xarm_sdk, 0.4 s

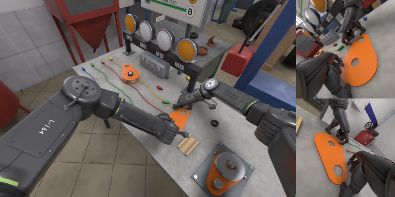R 570 -176 862, 1 15 -99, 1 99 15, 32, tips 7 8 91, 13 69 91, 5 36 63, -9 34 55, -18 33 50. L 477 -80 861, 12 1 -99, -99 2 -11, 31, tips 7 -8 91, 13 -68 91, 6 -36 62, -8 -34 55, -18 -34 49. Base. Head 0 49. Camera 130 -2 1459, 66 0 -75, 0 -100 0
right.set_servo_cartesian([569.9, -176.2, 862.5, 171.6, 0.5, 179.3])
right.set_gripper_position(338)
right.move_thumb(6.7, 7.9, 90.9)
right.move_index(13.1, 68.6, 91.2)
right.move_middle(5.1, 36.4, 62.6)
right.move_ring(-8.7, 34.1, 55.3)
right.move_little(-18.2, 32.9, 50.3)
left.set_servo_cartesian([476.9, -79.8, 861.2, -173.4, 0.4, -91.3])
left.set_gripper_position(331)
left.move_thumb(6.7, -8.3, 90.7)
left.move_index(13.1, -68.2, 91.2)
left.move_middle(5.6, -36.3, 62.0)
left.move_ring(-8.3, -33.8, 55.3)
left.move_little(-18.3, -33.6, 49.1)
base.move(0.0, 0.0, 0.0)
head.move(0.0, 48.6)

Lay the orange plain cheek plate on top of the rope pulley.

right.set_servo_cartesian([569.0, -172.4, 890.7, 171.3, 0.0, 179.3])
right.set_gripper_position(183)
right.move_thumb(16.7, 11.8, 90.1)
right.move_index(12.7, 69.1, 90.9)
right.move_middle(5.1, 36.4, 62.7)
right.move_ring(-8.8, 34.1, 55.4)
right.move_little(-18.0, 33.0, 50.4)
left.set_servo_cartesian([482.1, -81.9, 890.7, -172.9, 0.0, -90.7])
left.set_gripper_position(191)
left.move_thumb(17.8, -11.4, 90.1)
left.move_index(12.7, -68.8, 90.8)
left.move_middle(5.7, -36.0, 62.2)
left.move_ring(-8.3, -33.9, 55.4)
left.move_little(-18.2, -33.7, 48.5)
base.move(0.1, 0.1, 0.0)
